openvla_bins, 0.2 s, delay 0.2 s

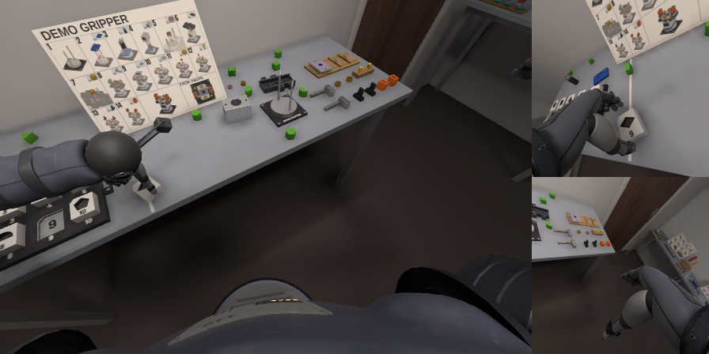R 410 -131 324, 0 54 84, 36 -78 51, 96, tips 15 -12 123, 21 106 124, 4 106 125, -13 107 122, -28 104 102. L -317 11 537, 0 54 84, 83 47 -30, 72, tips 15 -3 125, 24 -90 126, 7 -90 125, -10 -40 66, -22 -39 60. Base. Camera 507, 0 -55 -84

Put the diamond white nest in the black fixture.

128 128 128 128 128 128 255 128 128 128 128 128 128 128 128 128 128 128 128 128 128 128 128 134 136 128 128 128 191 128 128 128 128 128 128 128 128 128 128 128 128 128 128 128 128 128 128
